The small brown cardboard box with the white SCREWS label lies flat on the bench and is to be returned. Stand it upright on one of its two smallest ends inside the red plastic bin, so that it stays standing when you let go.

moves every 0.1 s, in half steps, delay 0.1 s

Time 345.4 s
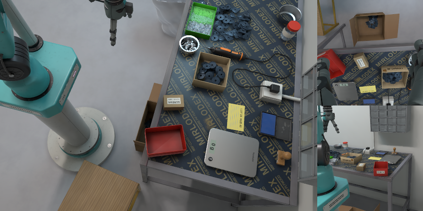C567 R472672392499600500524500597106t500436622i519562623m500562623r481562623

hold
R507508495500510498500t500503500i500496500m500496500r500496500
R516518488503526492500t500507500i500493500m500493500r500493500
R527532480506544489500t500510500i500490500m500490500r500490500
R539546472510558485500t500511499i500490499m500490499r500490499
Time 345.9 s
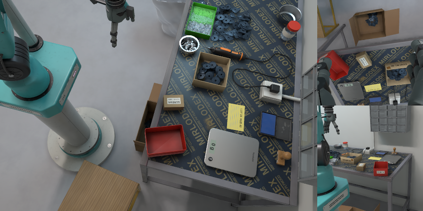C567 R474674391503600501536498593101t500441622i519557624m500557624r481557624

R548556467513566484500t500507500i500498500m500498500r500498500
R550560465515570484500t500505501i500498500m500498500r500498500
R550562463517570484500t500496500i500499500m500499500r500499500
R553564462519570485500t500499500i500496500m500496500r500496500
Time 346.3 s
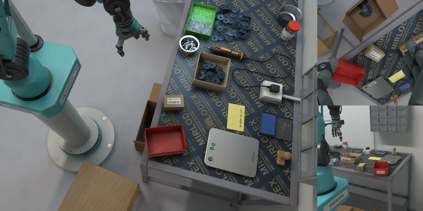C567 R484686384515599506575484565088t500449623i519551623m500551623r481551623

R553566462521568485500t500502499
R552568464523568485500t500505499
R552568464525568486500t500507500i500497500m500497500r500497500
R550568465526568488500t500516501i500491501m500491501r500491501
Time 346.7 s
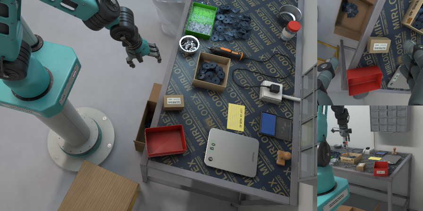C567 R495700376529595510594469517083t500450622i519548623m500548623r481548623

R550570465528566488500t500501500i500499500m500499500r500499500
R546570467528566486500t500504500i500497500m500497500r500497500
R543568468530566487500t500494499i500504499m500504499r500504499
R541566472532564487500
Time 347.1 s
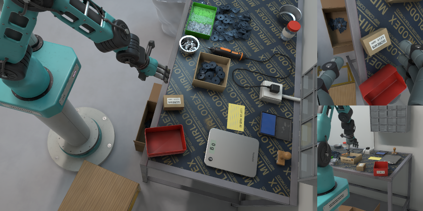C567 R505715369543590511586463465073t500456623i519544624m500544624r481544624

R539566474534562487500
R534564477536562487500
R527560480537562485500
R523558483539562486500
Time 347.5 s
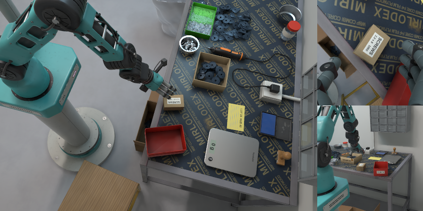C567 R513728363555583510556471423080t500452622i519547623m500547623r481547623

R518554489539558486500
R513548492536552487500
R507538497530544488500
R502528498524532492500
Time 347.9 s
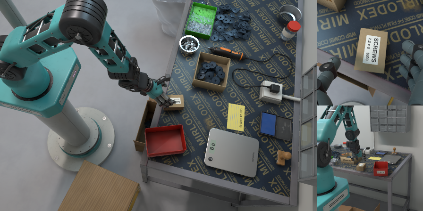C567 R517739361566575506518492402080t500452622i519547623m500547623r481547623

R500516500515520494500
hold
hold
R500504500
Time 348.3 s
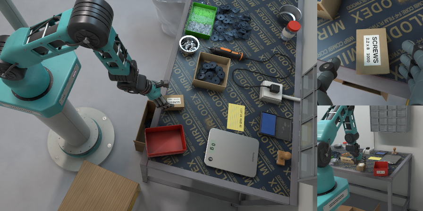C567 R517742361569572504505500400080t500452622i519547623m500547623r481547623

R500522500
R502542500498502500500t500503500i500498500m500498500r500498500
R504554501t500504500
R504554501t500509501i500495501m500495501r500495501
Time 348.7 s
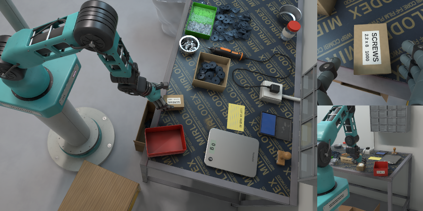C567 R517748361569572503505500400079t500453622i519546623m500546623r481546623

R504544499t500502500i500497500m500497500r500497500
R504530499t500502500i500495500m500495500r500495500
R502516500
R500506500t500501499
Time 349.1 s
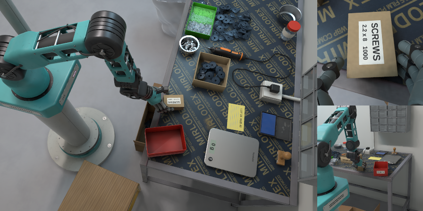C567 R518756360569572503504499400070t500457622i519542623m500542623r481542623

Rt500504500i500497500m500497500r500497500
Rt500511500i500493500m500493500r500493500
Rt500500499i500497500m500497500r500497500
Rt500501500i500495500m500495500r500495500
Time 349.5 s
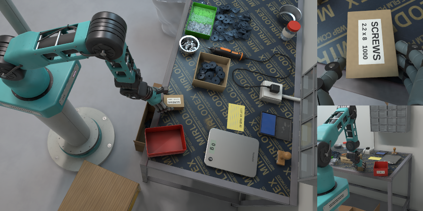C567 R518756361569572503504499400061t500462622i519538623m500537623r481537623

Rt500501500i500500501m500495500r500495500
Ri500501500m500495500r500495500
Rt500503500i500501500m500495500r500495500
Rt500503500i500498500m500498500r500498500
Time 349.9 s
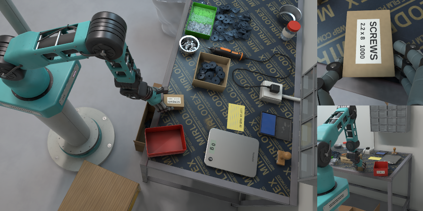C567 R518756361569572503504499400057t500461622i519537623m500534623r481533623

Rt500513499i500493500m500494500r500494500
Rt500522496i500488499m500490499r500490499
Rt500524495i500488498m500488498r500488498
Rt500525495i500487498m500485498r500486498
Rr500485497
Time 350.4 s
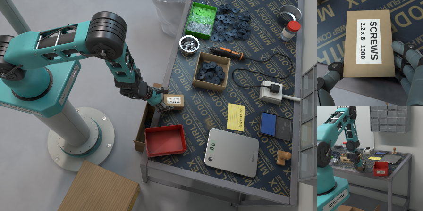C567 R518756361569572503505499400054t500464622i519534623m500533623r481533623

Rt500524495
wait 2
R500474498
R501444496498498502500
R498412488487490504500
R497396477472482508500
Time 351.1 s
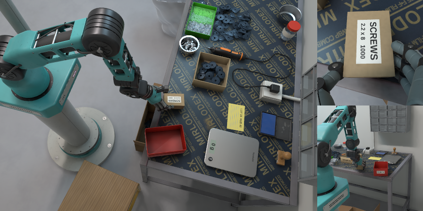C567 R518751360569572503505499400053t500464622i519533623m500533623r481532623

R497400469455472515500
R497418467444464522500
R496432461437460527500
R497442455437462529500
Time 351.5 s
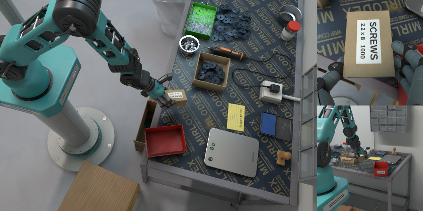C567 R517732354561579493526472408053t500464622i519533623m500533623r481532623

R496452449439464531500
R496460445442466536500
R495468443444470538500
R495476441445474540500
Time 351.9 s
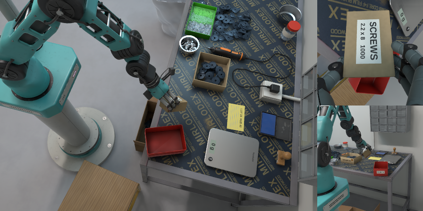C567 R516722343547584472558447438053t500464622i519533623m500533623r481532623

R495486439449476545500
R496496437452480549500
R497506439457484554500
R499514443463488557500
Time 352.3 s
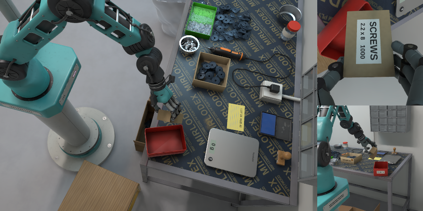C567 R515718330527581448583453471053t500464622i519533623m500533623r481532623

R499522451471494558500
R500528462481498558500
R500528476491502547500
R500522488497502534500
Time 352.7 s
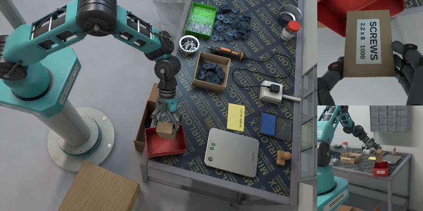C567 R514722319498574432598487483053t500464622i519533623m500533623r481532623

R500512498499502518500
hold
R500500500500500500500
hold
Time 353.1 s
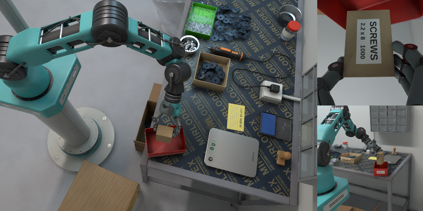C567 R514726317485571432598503481053t500464622i519533623m500533623r481532623

R500502500
R500514498
R499530496
R499544496500502500500
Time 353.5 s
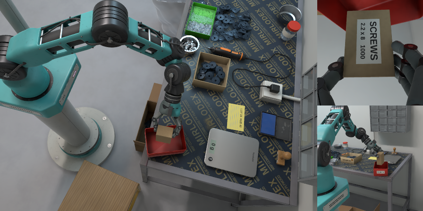C567 R514727317485572432598503481053t500464622i519533623m500533623r481532623

R498548498
R498550498
R498546498
R500538498
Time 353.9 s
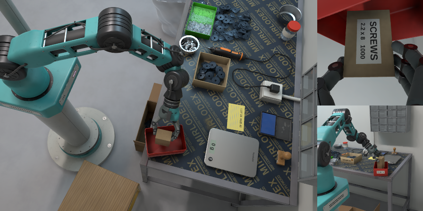C567 R513737316484572432598503480053t500464622i519533623m500533623r481532623

R500526500
R500514500
hold
hold
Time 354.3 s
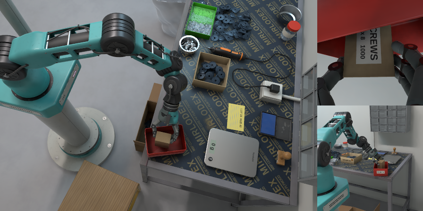C567 R513743316484572432598503480053t500464622i519533623m500533623r481532623

hold
R500500502
R500506502
R500510500
R502510500
R500508500
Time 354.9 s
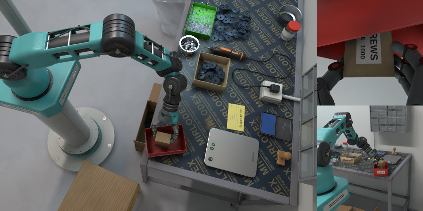C567 R513744316484572432598503481053t500464622i519533623m500533623r481532623

R500498500
hold
hold
hold
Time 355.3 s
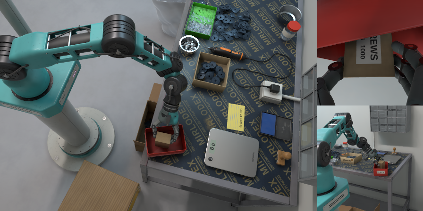C567 R513745316484572432598503481053t500464622i519533623m500533623r481532623

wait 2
R500500500t500520496i500490499m500488498r500489498
R500502500t500508500i500496500m500495500r500496500
Rt500499500i500501500m500501500r500501500
hold
Rt500499500i500501500m500501500
Rr500501500
Rt500498500i500502500m500502500r500502500
Rt500494500i500506500m500507500r500507500
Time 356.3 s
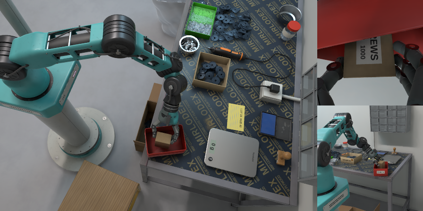C567 R513745316484572432598503481058t500462622i519536623m500535623r481535623

R500488502t500491500i500510500m500511500r500511500
R499470504t500494500i500507500m500508500r500508500
R501450506m500503500r500504500
R502434510
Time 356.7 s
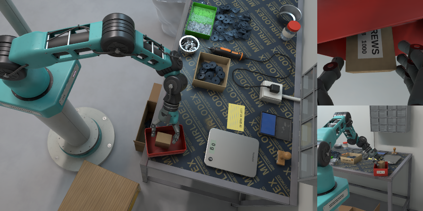C567 R513742316484572432598503481073t500456622i519543624m500544624r481543623

R503424517
R504420525
R505422531
R507428535
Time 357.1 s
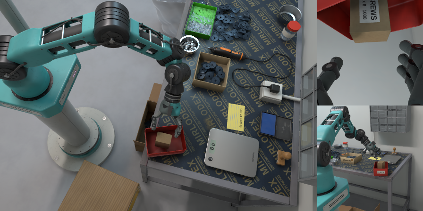C567 R514727320485572432598503481074t500455622i519544623m500544624r481544623

R505444533
R504460527
R502480514
hold
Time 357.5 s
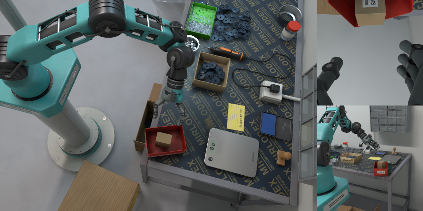C567 R515715326484572432598503481074t500455622i519544623m500544624r481544623

hold
hold
hold
R500500500
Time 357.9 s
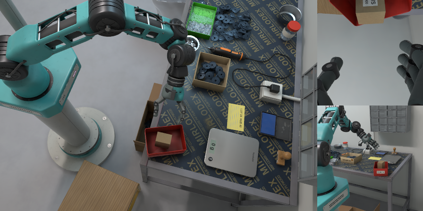C567 R515714327484571432598503481074t500455622i519544623m500544624r481544623

hold
hold
hold
hold
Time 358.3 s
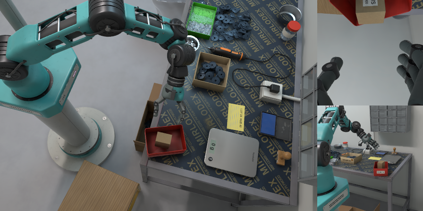C567 R515714327484571432598503481074t500455622i519544623m500544624r481544623

done
